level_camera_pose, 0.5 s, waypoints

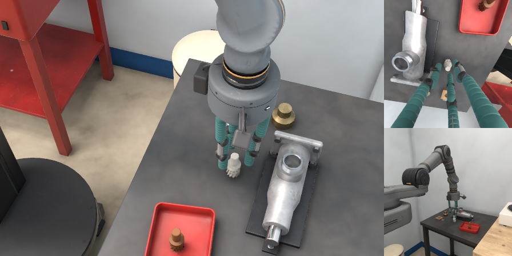R 69 734 505, -1 100 0, -78 -1 -62, 36. Camera 792, 0 80 61, 100 0 0
R517684376499600500422499438036

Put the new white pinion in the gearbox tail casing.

R517687376499600500422499438036
